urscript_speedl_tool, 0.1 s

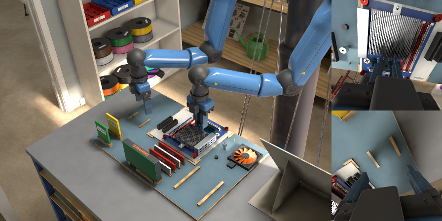R -180 1005 1299, 0 100 0, -42 0 91, 94. L 48 1009 1161, 0 100 0, -71 0 71, 21. Base. Camera 1088, -6 63 78, 100 9 0

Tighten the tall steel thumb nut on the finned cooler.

speedl(in_tool([0.000, 0.000, 0.000, 0.00, 0.00, 0.00]), a=5) # right
rq_move(0) # right
speedl(in_tool([0.000, 0.000, 0.000, 0.00, 0.00, 0.00]), a=5) # left
rq_move(169) # left
set_base([0.000, 0.000, 0.00])
